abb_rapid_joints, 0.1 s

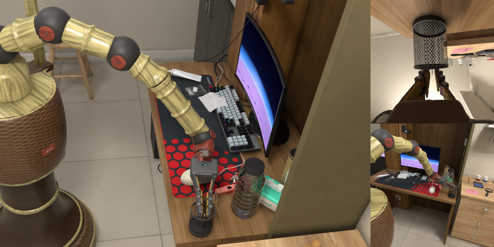R joints -26 63 33 45 -87 73 -40, 826 98 115, 56 -79 -26, 82 57 0, 13. Torso joints 267. Camera 1196 -675 1193, -40 65 -65, 82 57 7
MoveAbsJ [-26.3,62.9,32.7,45.5,-87.4,72.9,-40.0], vmax, fine, tool0;
g_MoveTo 13.3;
Set_torso [267.4];

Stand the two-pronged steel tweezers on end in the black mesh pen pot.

MoveAbsJ [-26.6,62.2,32.8,45.9,-87.1,73.1,-40.1], vmax, fine, tool0;
